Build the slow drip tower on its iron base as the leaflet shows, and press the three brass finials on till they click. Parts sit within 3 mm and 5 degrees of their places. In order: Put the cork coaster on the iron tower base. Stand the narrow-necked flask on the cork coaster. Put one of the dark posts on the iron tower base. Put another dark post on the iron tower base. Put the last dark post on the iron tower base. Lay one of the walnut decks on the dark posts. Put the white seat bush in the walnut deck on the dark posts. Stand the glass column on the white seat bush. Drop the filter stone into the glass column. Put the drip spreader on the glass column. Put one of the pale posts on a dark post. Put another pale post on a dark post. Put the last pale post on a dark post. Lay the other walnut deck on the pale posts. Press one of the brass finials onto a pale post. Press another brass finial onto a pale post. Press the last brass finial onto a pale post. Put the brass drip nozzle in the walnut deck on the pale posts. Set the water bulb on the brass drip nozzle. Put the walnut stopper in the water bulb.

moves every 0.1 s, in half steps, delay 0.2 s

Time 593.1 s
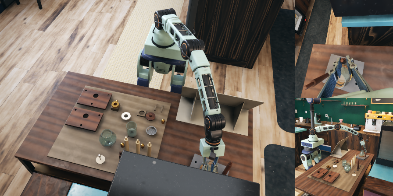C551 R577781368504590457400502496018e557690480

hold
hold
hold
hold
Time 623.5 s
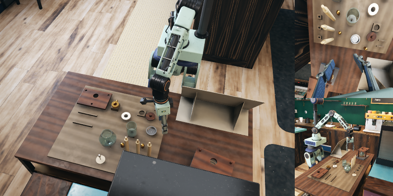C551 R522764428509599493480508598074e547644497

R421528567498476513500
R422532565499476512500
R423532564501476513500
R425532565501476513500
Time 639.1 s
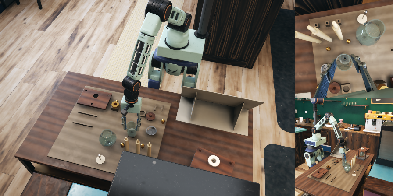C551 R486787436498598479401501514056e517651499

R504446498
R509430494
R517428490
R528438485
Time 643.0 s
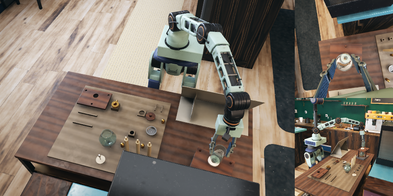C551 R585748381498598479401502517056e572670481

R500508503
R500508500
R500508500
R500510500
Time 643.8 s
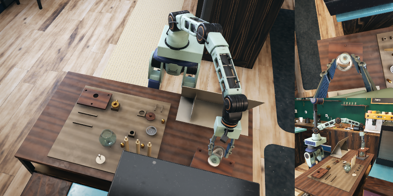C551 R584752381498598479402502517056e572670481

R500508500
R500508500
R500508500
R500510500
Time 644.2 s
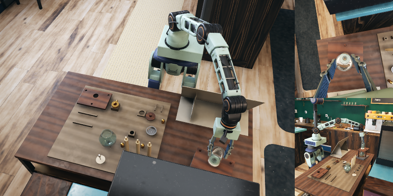C551 R584754381498598479402502517056e572670481

R500510500
R500508500
R500504500
R500502500
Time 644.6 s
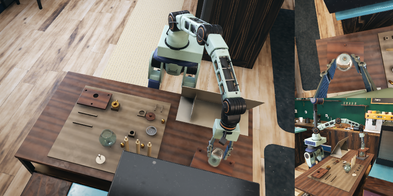C551 R584756381498598479402502517056e572671481

hold
hold
R500500500500500500517
hold
hold
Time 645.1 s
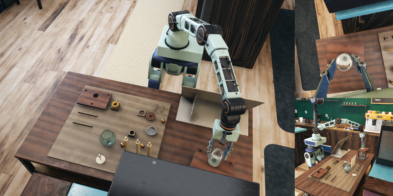C551 R584756381498598480402502517059e572671481

hold
hold
hold
R500488500
R500474500
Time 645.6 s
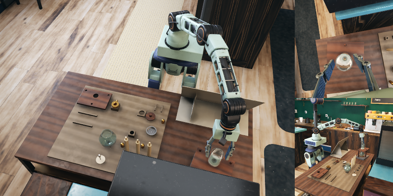C551 R584756381498598479402502517073e572671481

R494456501
R489450502500500500460
R479460502500502500460
R467478506502502501460
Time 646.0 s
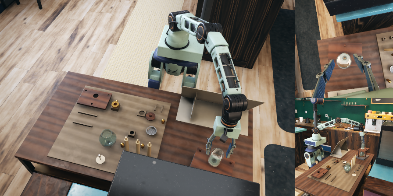C551 R583748381498598479402502517072e571668482

R443494509500502500467
R419502511498504499500
R401508516499506502500
R396512515499506502500
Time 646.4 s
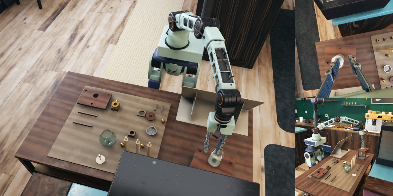C551 R571746383498598479402502519029e566662484

R395512514499504502500
R395510514499504502500
R395512517499506502500
R395514517497506500500
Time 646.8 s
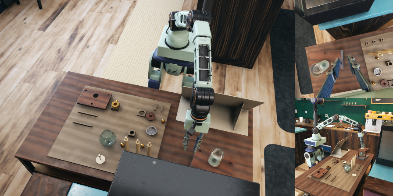C551 R548748386496597478403501523029e557657486

R396516515497506500500
R398518513
R396520515499504502500
R396522515499506502500
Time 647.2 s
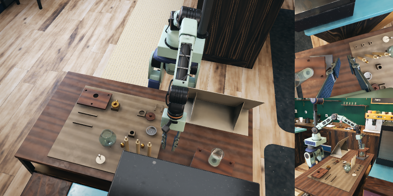C551 R525752389495597476404502527029e546655487

R398524516499506502500
R399524515499506502500e458516497
R400526513497506500500e456520496
R400528513497504500500
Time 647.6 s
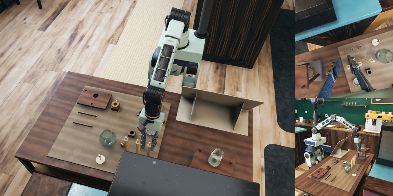C551 R505756392493597476405501530029e538657487

R399530515499504502500
R398532516499506502500
R402532514497506500500
R402532514496504502500
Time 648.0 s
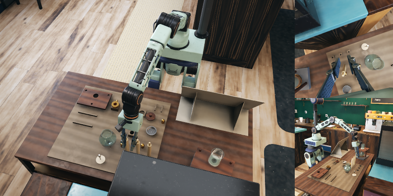C551 R479763396492596474406501534029e523665486

R402532514496504502500
R405534514499506502500
R419536511499506502500
R437540509
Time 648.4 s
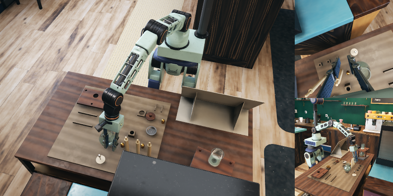C551 R458770399491596473408502538029e511676486

R457542506496502502500
R470546504
R487540501
R496530499
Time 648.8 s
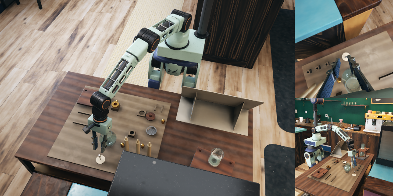C551 R447780400490595472408502540029e504686487

R497516500
hold
R500500500
hold
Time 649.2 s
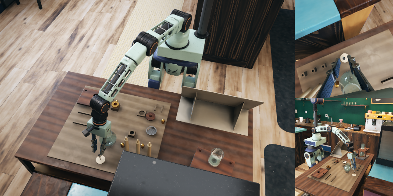C551 R446784400489595472408501540029e503688486

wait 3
R500510497
R501520496
R501530496
R500532497497500500500
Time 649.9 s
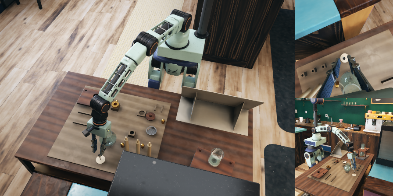C551 R446786400489595472408501540029e503690486

R498530499
R500522500
hold
R500502500
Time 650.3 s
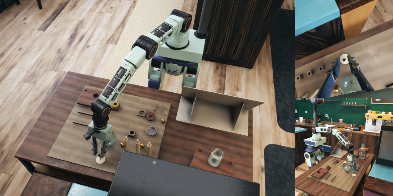C551 R446792400489595471408502540029e503694486

hold
R500500500500500500471
hold
R500500500
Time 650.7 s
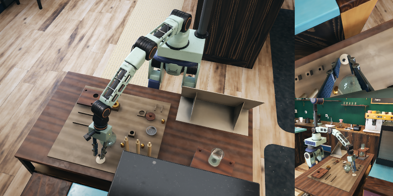C551 R446793399489595471408502540029e503694486

hold
hold
hold
hold
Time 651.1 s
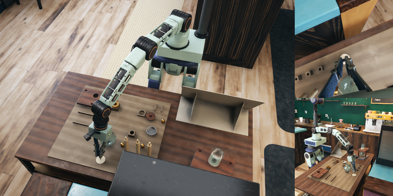C551 R446793399489595471408502540010e503694486

hold
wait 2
R501488498
R506474499
R518458498
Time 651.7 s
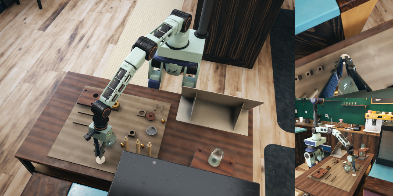C551 R446792399489595471408502540010e503694486

R535448495
R560444491
R580444490
R589444489
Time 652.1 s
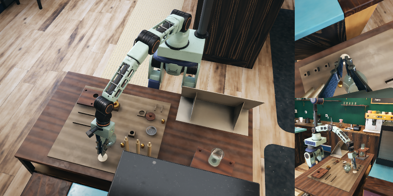C551 R454782398489595470408502540010e508681486

R589444489501498498500
R590444487
R590446487
R590446487
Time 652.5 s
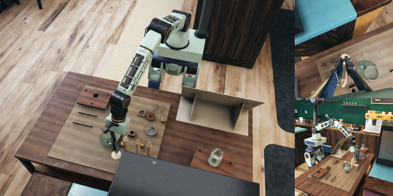C551 R474769396489595470408502539010e521666486

R589446489500498500500
R592448487
R592450487
R592454487
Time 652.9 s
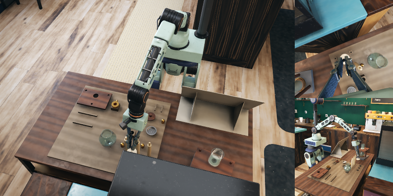C551 R494758393489595470408502538010e533656488

R594458488501498498500e559480507
R597460488e559484507
R598462486500498500500e553486508
R596464485e549488507
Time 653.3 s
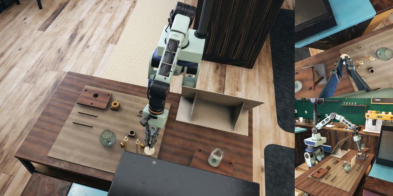C551 R515748391490595470407502537010e546651490

R601466485
R600470487
R602474487500498500500
R604478485
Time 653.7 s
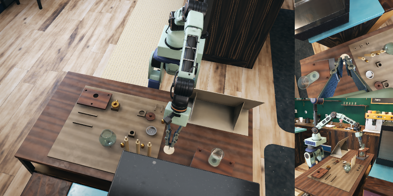C551 R537740388490595470407502537010e557649492

R604480485
R605480486
R604482488498498499500
R602484487
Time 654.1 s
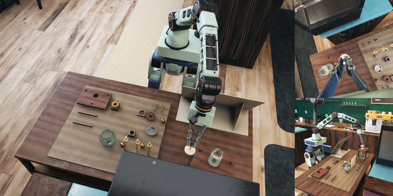C551 R557736385490595471407501536010e564651492

R597484488500498500500
R576494490500498500500
R556506490
R531516495
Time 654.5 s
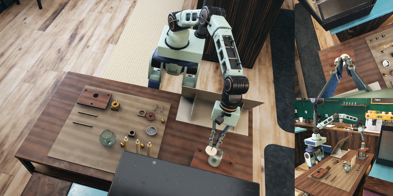C551 R580733383490595470406501535010e575657490

R516522499
R506514499
hold
hold
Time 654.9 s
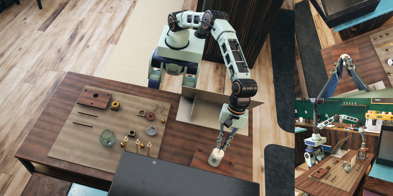C551 R585736382490595470406502535010e577660489

hold
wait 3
R499502502
R499506504503498500500
R501508506
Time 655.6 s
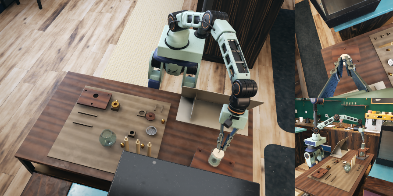C551 R585737382491595470406502535010e577660489

R500510503
R500510503
R499510502
R500510500
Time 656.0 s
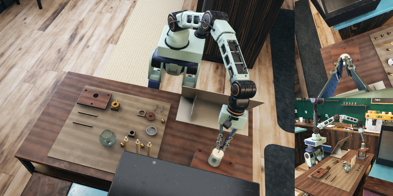C551 R585739383491595471406501534010e577660489

R500512500
R500512500
R500512500
R500512500
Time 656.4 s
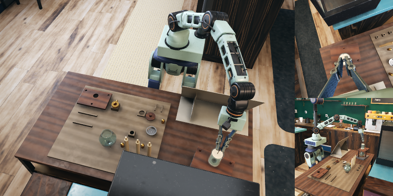C551 R585741383491595471406501534010e577660488

R500510500
R500510500
R500512500
R500512500
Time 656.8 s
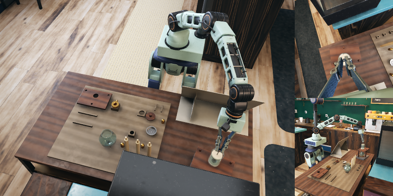C551 R585744383491595471406501534010e578661488

R500510500
R500510500
R500510500
R500510500
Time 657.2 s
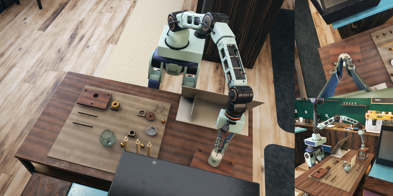C551 R585746383491595471406501534010e578662488

R500510500
R500510500
R500512500
R500512500
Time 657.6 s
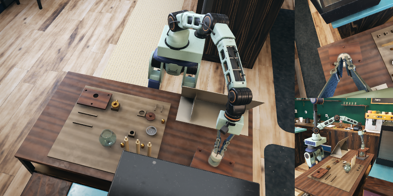C551 R585749383491595471406501534010e578662487

R500512500
R500510500
R500512500
R500512500
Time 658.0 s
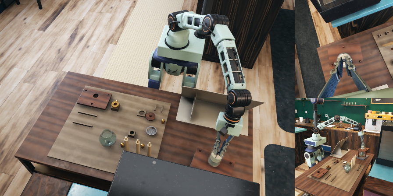C551 R585751383491595471406501534010e578663487

R500510500
R500510500
R500510500
R500510500
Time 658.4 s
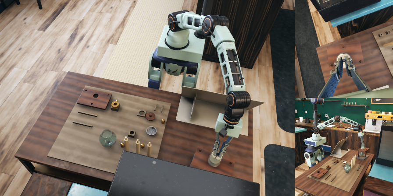C551 R585754383491595471406501534010e578664486

R500510500
R500508500
hold
hold
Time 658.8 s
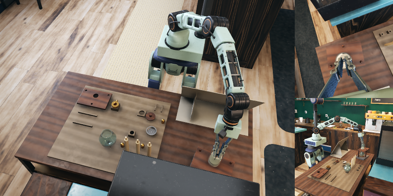C551 R585756383491595471406501534010e579664486

R500500500500500500510
R500500500500500500506
hold
hold
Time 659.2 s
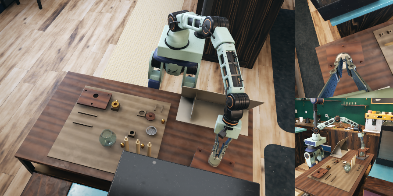C551 R585756382491595471406502534019e579665486

hold
hold
R500488500
R500470500
R499442502
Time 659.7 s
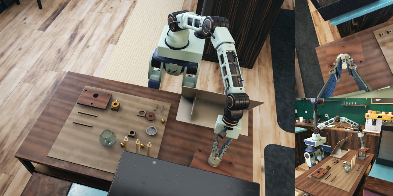C551 R585756383491595471406501534016e579665486

R495422504
R484424513
R470444525502500501540
R452480537503500500540
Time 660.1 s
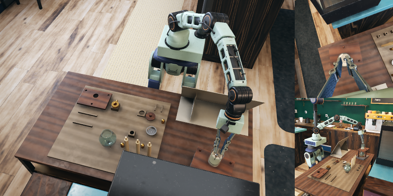C551 R584744383491595471406502534016e577660488

R438514549504500498540
R431542556506500499540
R429554560504500501536
R429558560503498500500
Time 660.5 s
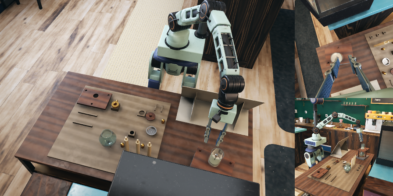C551 R573740392492596472406502534050e571648496

R429558560504498498500
R427558559506500499500
R430558558
R430558558506500499500
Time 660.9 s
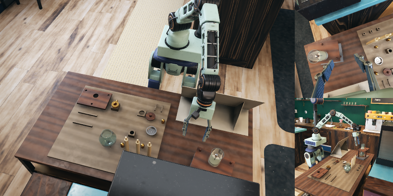C551 R557753406493596474405502533079e564642500

R429558560
R429558560504500498500
R429558560
R429558560503498500500
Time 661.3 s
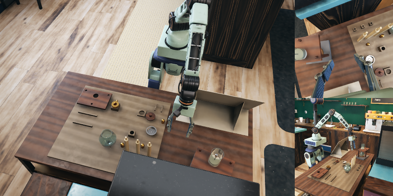C551 R541766418493597477405501533079e555641500

R427560561506498499500
R429560560
R431558556503500500500
R440556551503500500500
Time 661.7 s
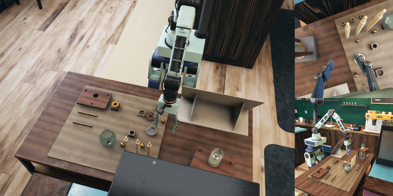C551 R525779431494598479405501532079e543643499

R456552538503500500500
R475542522
R489532509
R498516503
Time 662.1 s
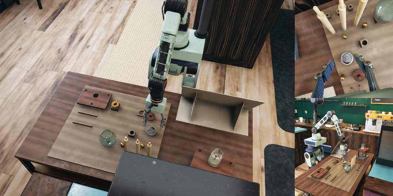C551 R514789440495598480405501532079e534646497

hold
R500500500
hold
hold
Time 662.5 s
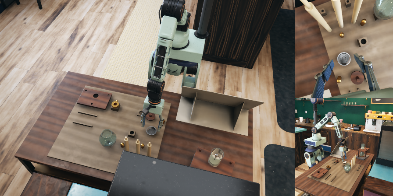C551 R513794442495598481405501532079e532649495

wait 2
R501510498
R502520497
R502530497
R502534497499498502500
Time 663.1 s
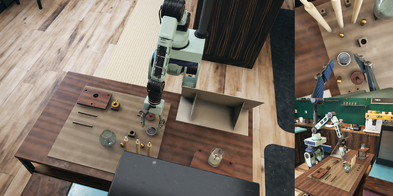C551 R513795442495598481405501532079e531650494

R500530500
R498520499
R499510502
R500502500
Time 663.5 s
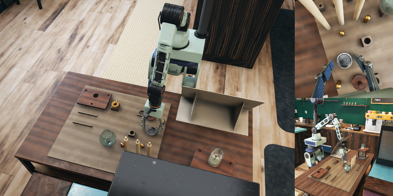C551 R513802441494598480405501531079e530655490

hold
R500500500500500500460
R500500500500500500460
R500500500500500500460
